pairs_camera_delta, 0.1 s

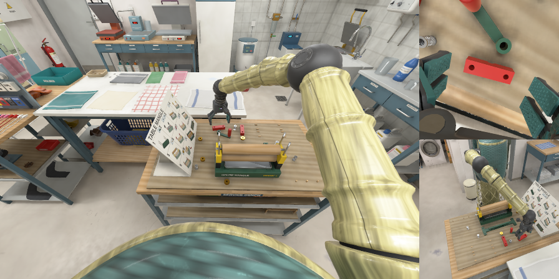R 62 -117 971, 0 71 71, -99 11 -11, 104. Base. Camera 685, 0 -70 -71

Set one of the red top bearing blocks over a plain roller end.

position x=-1 y=+17 z=+20 rotation rx=+0.5 ry=+0.0 rz=+0.0 | base forward=+0 left=+0 turn_left=+0.0
